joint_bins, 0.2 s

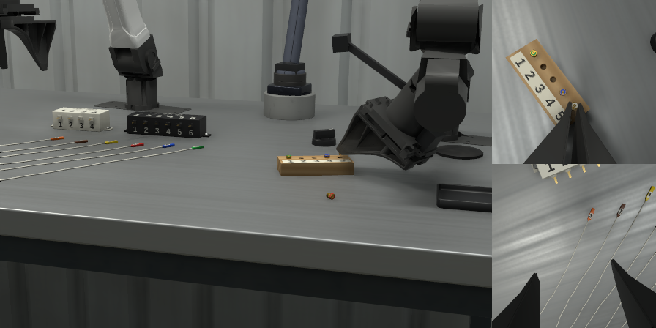R joints 0 23 75 80 89 -2, 398 -297 127, 3 2 -100, -5 100 2, 75. L joints -9 25 108 64 58 59, 346 221 36, -17 -57 -81, -96 29 0, 7. Camera 1265 497 261, -88 -41 -26, -42 91 1

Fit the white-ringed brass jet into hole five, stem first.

128 128 128 128 128 128 255 128 129 129 126 128 128 19
